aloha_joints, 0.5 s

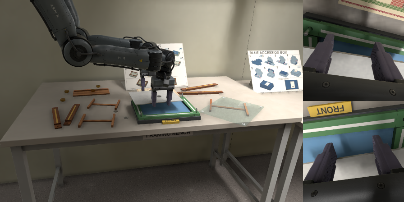R joints 16 -6 -9 70 -26 -85 -57, 497 -88 85, -1 9 -100, -100 -6 0, 60. L joints 12 -5 -7 75 -23 -86 -56, 485 113 85, 0 -9 -100, 100 6 0, 61. Torso joints 639. Base. Camera 236 -1043 485, 21 91 -37, 98 -21 3
[0.204, -0.090, -0.118, 1.313, -0.405, -1.507, -0.971, 0.65, 0.275, -0.099, -0.164, 1.217, -0.459, -1.485, -0.989, 0.63, 0.639, 0.000, 0.000, 0.000]

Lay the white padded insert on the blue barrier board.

[0.381, -0.104, -0.140, 1.075, -0.398, -1.438, -1.006, 0.65, 0.384, -0.099, -0.127, 1.069, -0.426, -1.437, -0.989, 0.63, 0.639, 0.000, 0.000, 0.000]
